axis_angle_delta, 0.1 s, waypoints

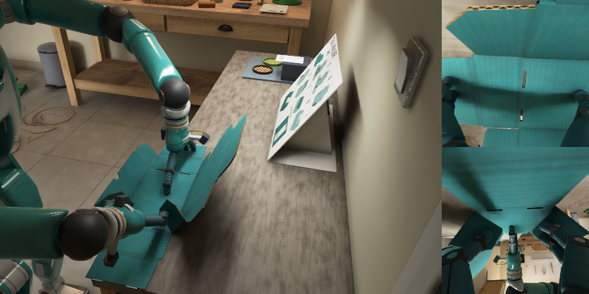R 560 -92 848, -3 80 -60, -100 -4 0, 78, tips 0 -47 145, 12 47 146, -12 48 146. L 567 121 800, 1 1 -100, 2 -100 -1, 126, tips 0 98 129, 12 -97 132, -12 -97 132. Base. Camera 837 -563 1383, -18 80 -57, 97 24 2

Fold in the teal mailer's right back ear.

right position: 0.3 0.8 -0.3; rotation: -0.03 0.12 -0.99 1.1; gripper: 9.1; thumb: 0.0 -0.8 0.0; index: 0.0 0.6 0.0; middle: 0.0 0.7 0.0
left position: -0.2 0.1 -1.6; rotation: -0.48 0.52 -0.70 1.1; thumb: 0.0 -0.9 0.7; index: 0.0 0.7 0.5; middle: 0.0 0.9 0.6
base: 0.1 0.0 0.0
